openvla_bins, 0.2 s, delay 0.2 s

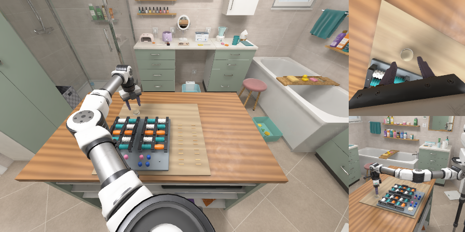R -250 -63 797, 1 72 70, 80 -43 43, 54. Base. Camera 588, 0 -71 -70

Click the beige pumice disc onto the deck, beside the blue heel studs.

128 128 129 128 128 128 126 128 128 128
